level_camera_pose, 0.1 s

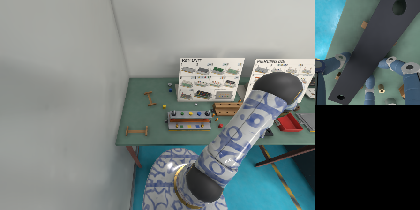R 568 666 329, -1 100 -1, 0 1 100, 48, tips 0 -42 146, 20 18 144, -20 18 144. Base. Camera 688, 0 79 61, 100 0 0
R642667332499600499500501600048t500500500i500500500m500500500 B500500500

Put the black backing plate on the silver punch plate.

R642666332499600500500500600033t500526492i493481494m507481494
